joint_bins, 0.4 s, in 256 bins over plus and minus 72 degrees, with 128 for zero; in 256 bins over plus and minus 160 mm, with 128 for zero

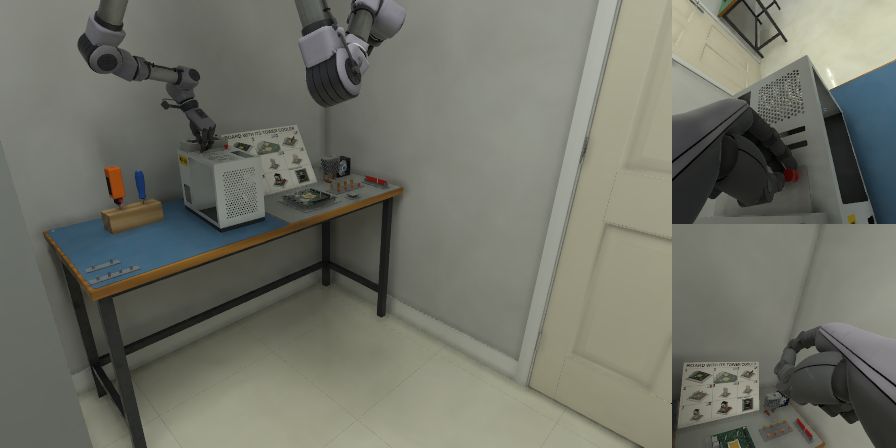R joints -7 21 136 62 -65 -6, 419 -141 1331, 13 60 -79, 75 46 47, 0, tips 33 78 95, 26 110 121, 5 40 64, -11 38 58, -27 36 55. L joints -15 36 94 64 -72 -90, 301 411 1022, 5 16 -99, -11 98 15, 0, tips 2 -45 120, 21 -54 125, 5 -55 124, -12 -43 56, -28 -40 50. Torso joints 802. Base. Camera -707 -829 1353, 78 50 -38, 54 -84 1

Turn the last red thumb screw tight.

128 129 128 128 128 128 0 128 128 128 128 128 128 128 128 128 128 128 128 128 128 128 128 128 128 128 128 128 17 129 137 131 128 121 129 128 123 130 128 128 128 128 128 128 128 128 128 128
